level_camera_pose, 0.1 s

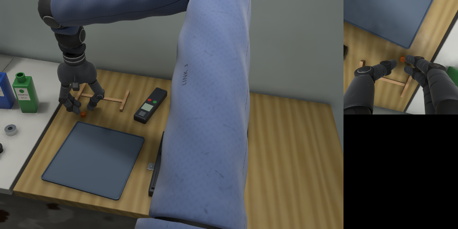R -238 760 776, 1 100 0, -100 1 -9, 18, tips 0 -21 176, 15 19 178, -15 19 178. Base. Camera 806, 4 71 70, 100 -6 0
R441690444501600500400501491018t500500500i500500500m500500500 B500500500

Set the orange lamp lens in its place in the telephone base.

R440693443501600500400501491014t500501500i500499500m500499500
